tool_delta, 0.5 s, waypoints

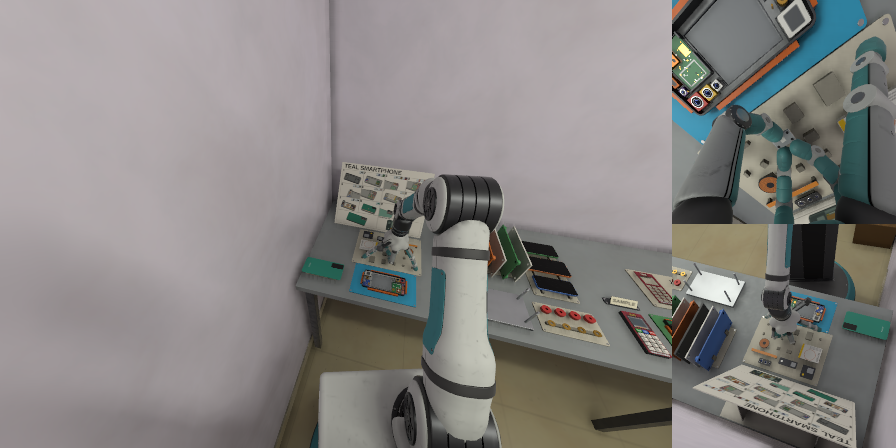R 232 756 592, -5 100 -4, 26 5 96, 14, tips 0 -16 133, 107 -35 135, 9 12 132, -8 12 132, -102 -33 138. Base. Camera 780, 0 69 73, 100 0 0

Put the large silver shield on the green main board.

R464392505505500500496t500503498i499500500m499498499r499498500l500500500
